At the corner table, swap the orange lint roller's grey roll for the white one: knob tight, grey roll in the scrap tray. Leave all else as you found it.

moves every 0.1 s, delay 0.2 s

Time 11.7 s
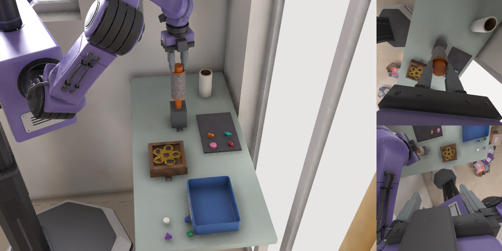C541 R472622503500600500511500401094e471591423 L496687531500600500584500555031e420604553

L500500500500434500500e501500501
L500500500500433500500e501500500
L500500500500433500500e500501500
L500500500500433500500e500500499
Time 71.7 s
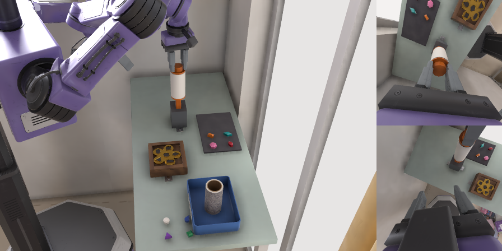C541 R453679528538587533566500425068e480597450 L496687531500600500405500468031e428659572

L500500500500512500500
L500500500500511500500
L500500500500510500500
L500500500500510500500e500505497
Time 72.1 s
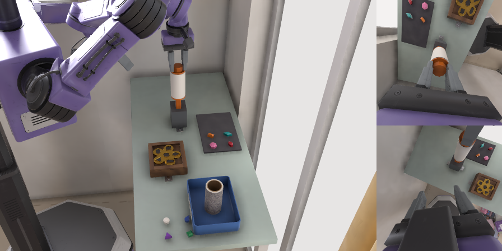C541 R453679528538587533566500425068e480597450 L496687531500600500402500481031e428660572

hold
hold
hold
L500500500500502500537
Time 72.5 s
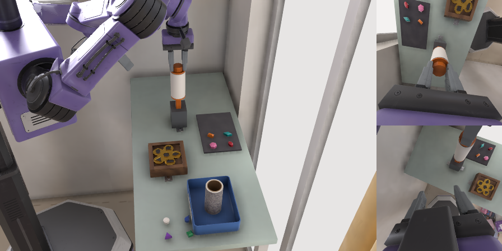C541 R453679528538587533566500424068e480597450 L496687531500600500401500488031e428661571

hold
L500500500500501500500
hold
L500497500
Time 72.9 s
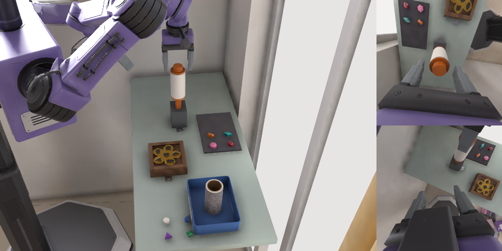C541 R453679528538587533566500424068e480597450 L496687531500600500401500489068e428661571

L500485500
L499471499
L493455492
L487446483e504456501
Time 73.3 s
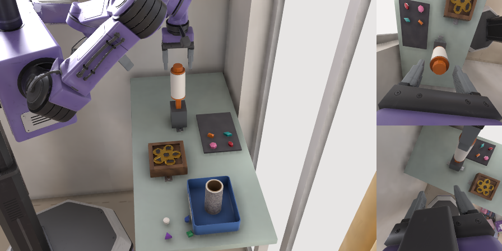C541 R453679528538587533566500424068e480597450 L496683531500600500401500489068e429658572

L483448479
L483458480
L488476488
hold
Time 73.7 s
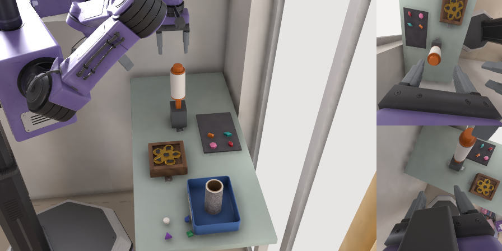C541 R453679528538586533566500425068e480597450 L491665525500600500401500489068e430642572

L499498499
hold
hold
hold
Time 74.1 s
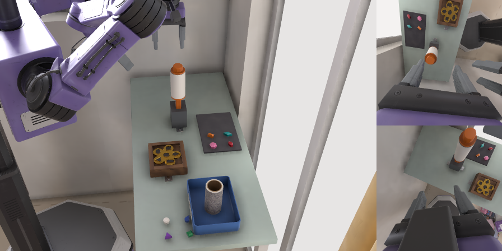C541 R453679528538587533566500425068e480597450 L490662524500600500401500489068e429640572

hold
hold
hold
hold
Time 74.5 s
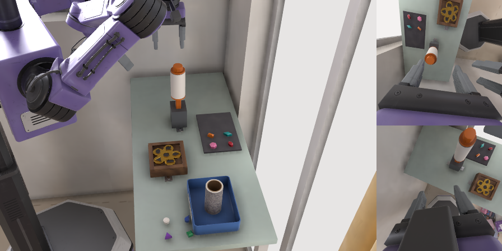C541 R453679528538587533566500425068e480597450 L490662523500600500401500489068e429640572

hold
hold
hold
hold
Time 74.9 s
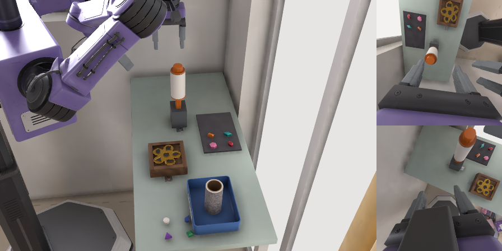C541 R453679528538587533566500425068e480597450 L490662523500600500401500489068e429640572

hold
hold
hold
hold
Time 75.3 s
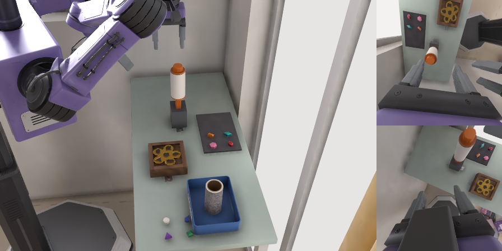C541 R453679528538587533566500425068e480597450 L490662523500600500401500489068e429640572

done
